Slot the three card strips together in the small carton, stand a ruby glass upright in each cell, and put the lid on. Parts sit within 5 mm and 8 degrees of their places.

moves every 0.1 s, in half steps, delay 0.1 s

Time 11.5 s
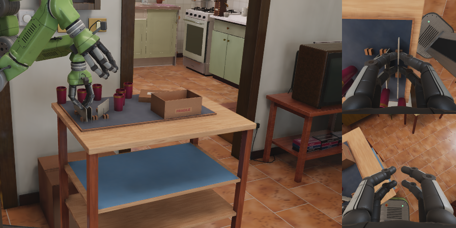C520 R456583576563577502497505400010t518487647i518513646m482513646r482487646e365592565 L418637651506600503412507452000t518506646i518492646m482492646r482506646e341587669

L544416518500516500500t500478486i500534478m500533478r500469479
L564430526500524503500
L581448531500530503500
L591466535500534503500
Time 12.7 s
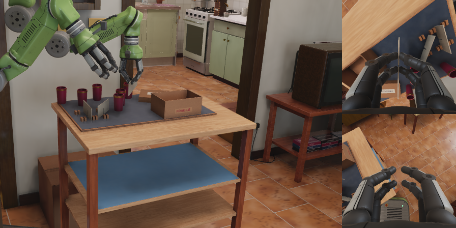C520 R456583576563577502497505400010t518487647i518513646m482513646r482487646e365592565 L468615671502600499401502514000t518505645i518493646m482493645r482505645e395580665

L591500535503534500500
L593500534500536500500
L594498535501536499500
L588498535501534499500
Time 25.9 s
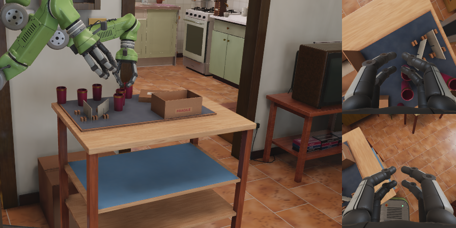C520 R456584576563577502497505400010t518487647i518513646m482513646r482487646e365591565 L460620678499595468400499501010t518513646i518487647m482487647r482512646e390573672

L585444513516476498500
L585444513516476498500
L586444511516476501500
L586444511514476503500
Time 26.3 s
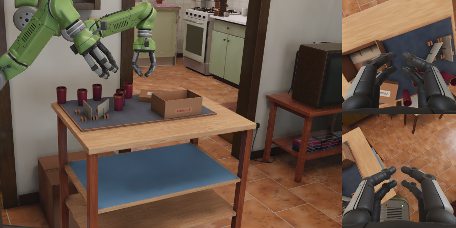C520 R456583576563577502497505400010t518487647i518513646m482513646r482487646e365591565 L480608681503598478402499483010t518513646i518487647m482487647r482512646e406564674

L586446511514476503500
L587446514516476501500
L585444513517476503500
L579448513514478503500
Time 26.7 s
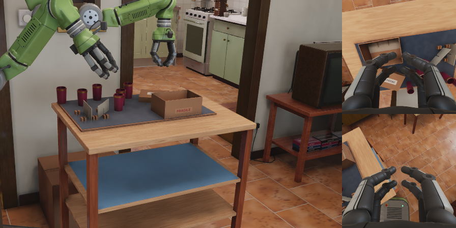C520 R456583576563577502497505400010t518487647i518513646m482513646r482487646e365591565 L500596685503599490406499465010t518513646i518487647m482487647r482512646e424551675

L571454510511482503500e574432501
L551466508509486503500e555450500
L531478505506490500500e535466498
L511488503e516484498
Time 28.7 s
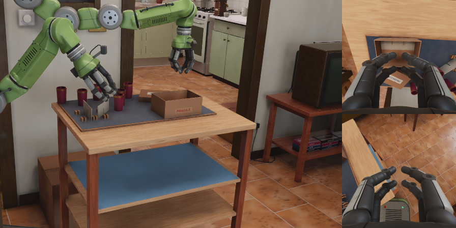C520 R456603576563577502497505400010t518487647i518513646m482513646r482487646e364610565 L517606688500600500413500450010t518513646i518487647m482487647r482512646e441553675

R499544499e503544500 L496542499e503542500
R499542499e503544500 L497542500e503542500
R497542500e503544500 L497540500e503542500
R497542500e503544500 L497540500e503542500
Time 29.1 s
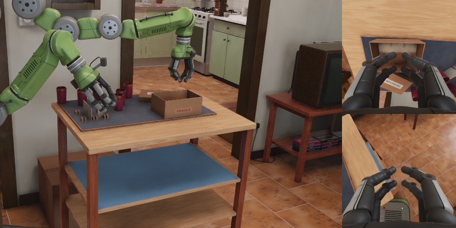C520 R456613576563577502497505400010t518487647i518513646m482513646r482487646e364620565 L517615688500600500413500450010t518513646i518487647m482487647r482512646e441562675

R499542499e503544500 L496540499e503542500
R499542499e501544501 L497542497e503542500
R499540499e503542500 L497540497e503540500
R497530500e507538501 L497530500e503534500
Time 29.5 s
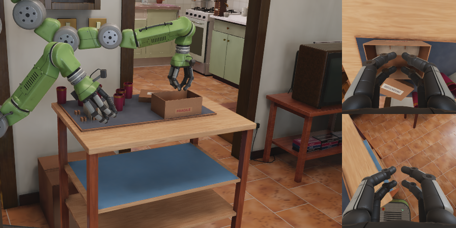C520 R456622576564577502497505400010t518487647i518513646m482513646r482487646e364629565 L517625688500600500413500450010t518513646i518487647m482487647r482512646e441572675

R497518500e510528501 L497516500e503524500
Re509516503 L496506499
hold
R499500499
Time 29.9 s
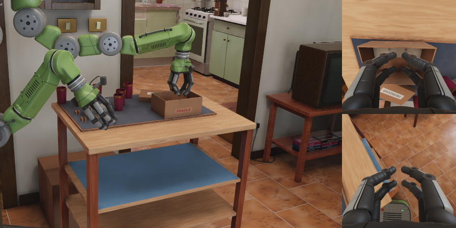C520 R456627576564577502497505400010t518487647i518513646m482513646r482487646e365636565 L517629688500600500413500450010t518513646i518487647m482487647r482512646e442578675

hold
hold
L499510499
L499522499
L496538499
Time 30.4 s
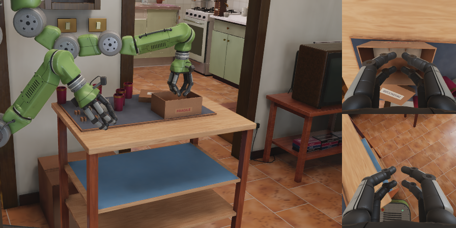C520 R456627576563577502497505400010t518487647i518513646m482513646r482487646e365635565 L517630688500600500413500450010t518513646i518487647m482487647r482512646e442578675

L496550499
L494556500
L497550500
L497542500
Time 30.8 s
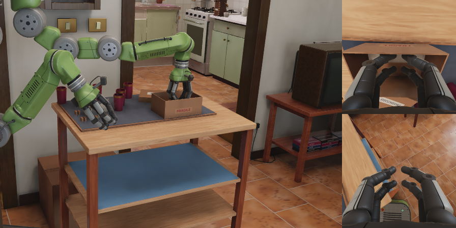C520 R456627576563577502497505400010t518487647i518513646m482513646r482487646e365636565 L517641688500600500413500450010t518513646i518487647m482487647r482512646e441584675

L497534500
L496526499
L496518499
L499510499
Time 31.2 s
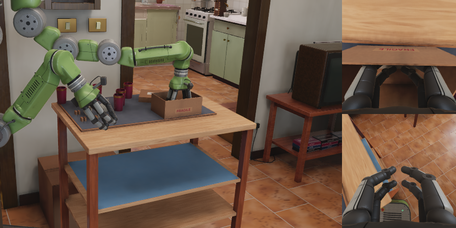C520 R456627576563577502497505400010t518487647i518513646m482513646r482487646e365636565 L517649688500600500413500450010t518513646i518487647m482487647r482512646e441588675

L499508499
hold
Lr500501500
hold
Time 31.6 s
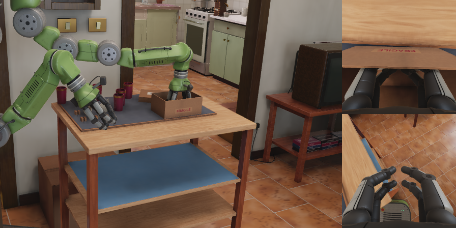C520 R456627576564577502497505400010t518487647i518513646m482513646r482487646e365635565 L517650688501600500413501450010t518513646i518488646m482488646r482512646e441588675

hold
L493504502m500498501r500501501
L490504507t500500501
L486504517
L482504524i500498501
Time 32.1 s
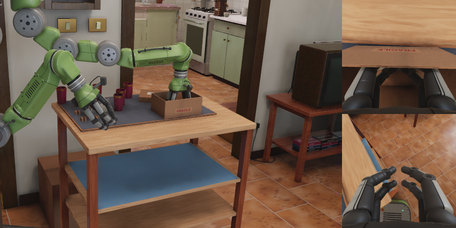C520 R456627576563577502497505400010t518487647i518513646m482513646r482487646e365636565 L517650688501600500413500450010t518513646i518488646m482488646r482513646e440589675

L479504527t500501500i500499500
L479504527
L481504529
L481504529m500501500
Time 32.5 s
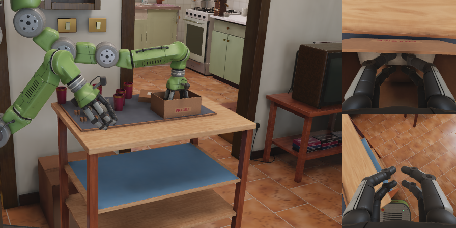C520 R456627576563577502497505400010t518487647i518513646m482513646r482487646e365636565 L514650693501600499413500450010t519512646i518487646m482486647r482513647e438591678

L479502527t499502501
L481502526
L485496521
L489488514
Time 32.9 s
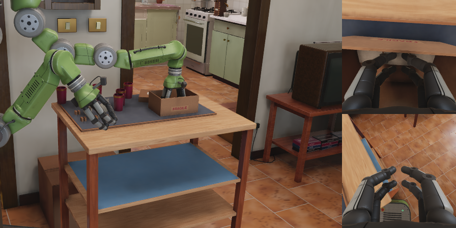C520 R456627576563577502497505400010t518487647i518513646m482513646r482487646e365636565 L511650699501600499413500450010t519512646i518487646m482487647r482513647e435593680

L493478504
L497476497t500499500
L497484497
hold
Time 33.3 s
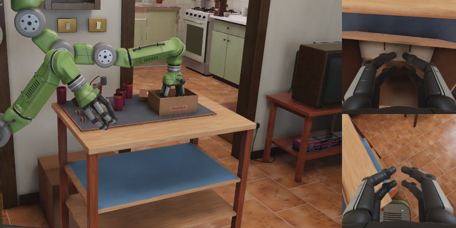C520 R456627576563577502497505400010t518487647i518513646m482513646r482487646e365636565 L510647701500600500413500450012t518514647i518487646m482487647r482513647e435591681

hold
L499498499
L499496499t500502500i500498501m500498500r500502500
L500482497t500508499i500493500m500492499r500507499
L501466496500502500500t500513500i500487500m500487500r500513500e506486497
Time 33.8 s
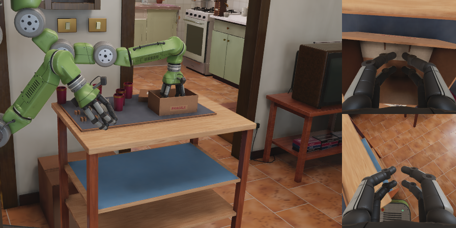C520 R456627576563577502497505400010t518487647i518513646m482513646r482487646e365636565 L510646701500600500413500450013t518514647i518486647m482486647r482514647e435591681

L503448494500506500500t500516500i500483500m500483500r500517500e510478498
L504436493501508501500t500513500i500486500m500486500r500514500
L508436486501506501500
L512446476500506500500
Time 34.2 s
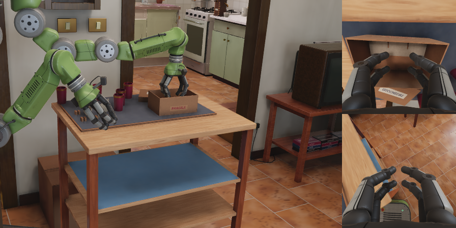C520 R456627576563577502497505400010t518487647i518513646m482513646r482487646e366636565 L511634699500600500411500454047t518532647i518469647m482470647r482531647e437586681

L518468464
L522490457
L521500461
L515500470
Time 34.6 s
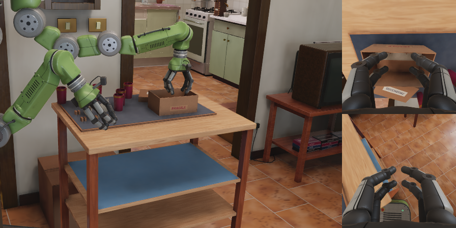C520 R456627576563577502497505400010t518487647i518513646m482513646r482487646e366636565 L516629692500600500410500456051t518533647i518467647m482467647r482533647e440579677

L505500483
hold
hold
hold
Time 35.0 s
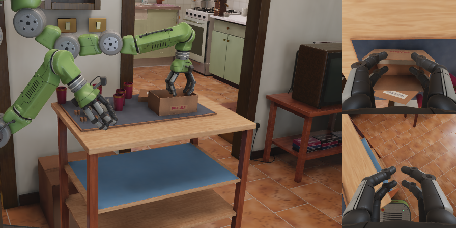C520 R456627576563577502497505400010t518487647i518513646m482513646r482487646e365636565 L517629689500600500410500456051t518533647i518467647m482467647r482533647e442577676

hold
hold
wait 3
L496508499
L496522499
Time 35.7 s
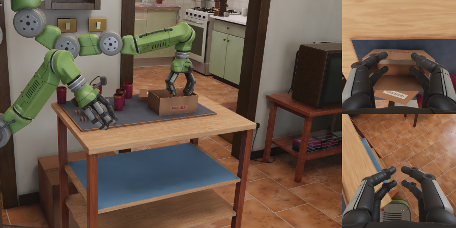C520 R456627576563577502497505400010t518487647i518513646m482513646r482487646e366636565 L517630689500600500410500456051t518533647i518467647m482467647r482533647e442577676

L496538499
L497546500
L497550500
L497548500
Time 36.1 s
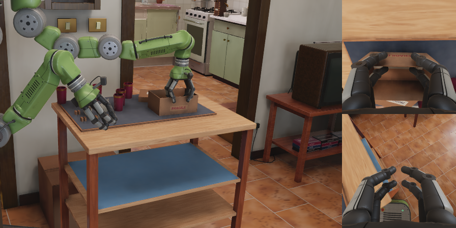C520 R456627576563577502497505400010t518487647i518513646m482513646r482487646e366636565 L517639689500600500410500456051t518533647i518467647m482467647r482533646e441582676

L499542499
L499534499
L497524497
L496516499
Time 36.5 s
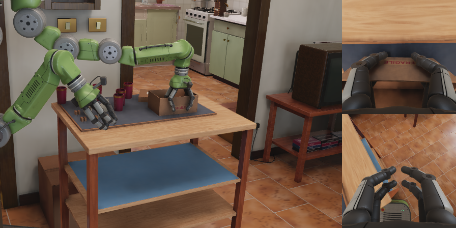C520 R456627576563577502497505400010t518487647i518513646m482513646r482487646e366636565 L517648689500600500410500456051t518533647i518467647m482467647r482533646e441586675

L496512499
L497508500
L499504499
hold
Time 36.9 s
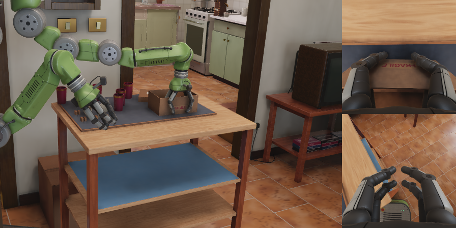C520 R456627576563577502497505400010t518487647i518513646m482513646r482487646e365636565 L517650689500600500410500456051t518533647i518467647m482467646r482533646e441588675

hold
Lt500497500i500503500m500503500r500498501
Li500504499m500504499r500496500
Lt500491498i500514497m500513497r500487498
Lt500484496i500523494m500522494r500476494
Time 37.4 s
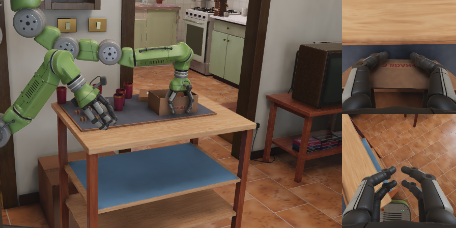C520 R456627576563577502497505400010t518487647i518513646m482513646r482487646e366636565 L517650689500600500410500456045t518531647i518470646m482470646r482533646e441587675

Lt500485496i500521494m500521494r500477494
L497498500t500506502i500491503m500491503r500506502
Li500483505
hold
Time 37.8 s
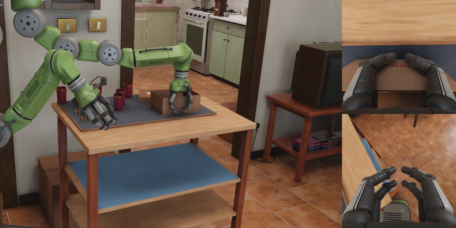C520 R456627576563577502497505400010t518487647i518513646m482513646r482487646e366636565 L517651689500600500410500456025t518523645i518482644m482482644r482518644e441588675

Lm500490502r500510502
Lm500493501r500507501
Lm500494501r500506501
Lm500495501r500506501
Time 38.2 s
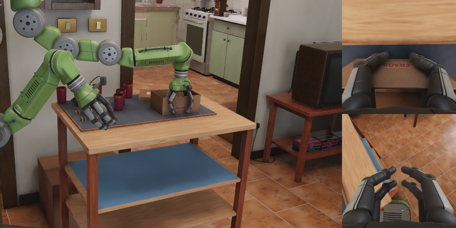C520 R456627576563577502497505400010t518487647i518513646m482513646r482487646e366636565 L517650689500600500410500456043t518529647i518471647m482471646r482528646e441588675

L496496499m500495501
L497492500
L503490503r500501501
L509490503m500502500r500498500
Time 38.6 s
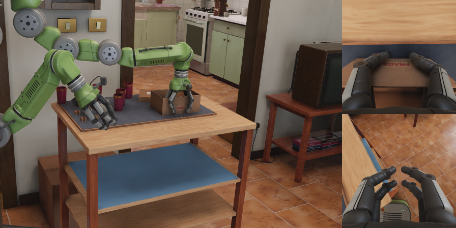C520 R456627576563577502497505400010t518487647i518513646m482513646r482487646e366636565 L517649689500600500410500456043t518529647i518471647m482467647r482533647e441588675

L510494504m500504500r500497500
L510496504499498499500
L506498503
hold
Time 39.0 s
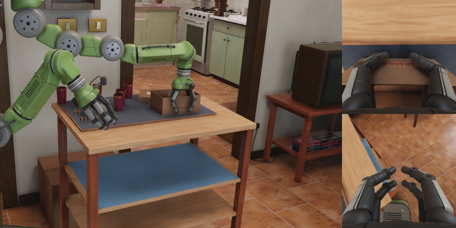C520 R456627576563577502497505400010t518487647i518513646m482513646r482487646e366636565 L520649690500600499411500455043t518529647i518471647m482470647r482531647e444583676

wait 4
Lt500501500i500498500m500499500
hold
Li500499500
hold
hold
hold
L496500499
L496502499
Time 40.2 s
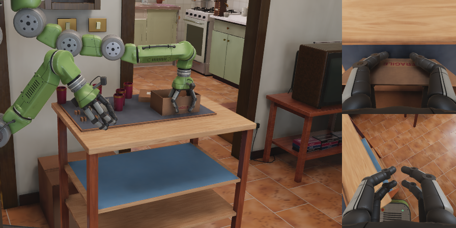C520 R456627576563577502497505400010t518487647i518513646m482513646r482487646e365636565 L520649690500600499411500455045t518530647i518469647m482469647r482530647e444583677

L496504499501500499500
L496504499
L496506499
hold
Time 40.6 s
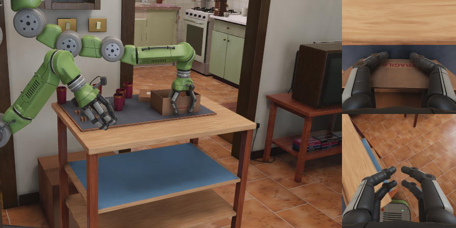C520 R456627576563577502497505400010t518487647i518513646m482513646r482487646e365636565 L520650690501600500411501455045t518530647i518469647m482469647r482530647e444584676

L496502499r500501500
Lm500500499r500501499
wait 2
Lt500497500i500503500m500503500r500498500
Lt500495500i500505500m500504501r500496501
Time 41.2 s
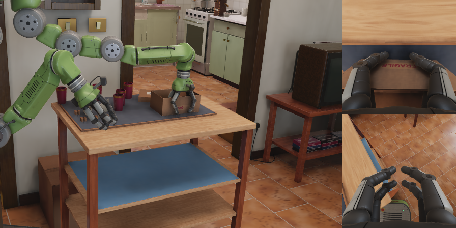C520 R456627576563577502497505400010t518487647i518513646m482513646r482487646e366636565 L520650690501600500411501455045t518530647i518469647m482469646r482530646e444584676

Li500505500
Lm500505500r500495500
Lt500498499i500503499m500504499r500496499
Lt500496499i500506498m500508498r500493498
